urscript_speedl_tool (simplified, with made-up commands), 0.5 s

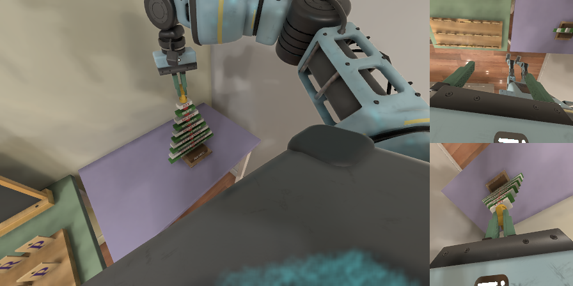R -113 264 445, 0 100 0, -92 0 -39, 9. L -448 3 -20, 0 100 0, 84 0 55, 110. Base. Head -33 50. Camera 613, 0 77 64, 100 0 0

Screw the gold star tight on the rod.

right: speedl(in_tool([-0.001, 0.000, 0.000, 0.00, 0.01, 1.57]), a=5)
right: rq_move(254)
left: speedl(in_tool([0.000, 0.000, 0.000, 0.00, 0.00, 0.00]), a=5)
left: rq_move(0)
set_base([0.000, 0.000, 0.000])
set_head([0.00, 0.00])
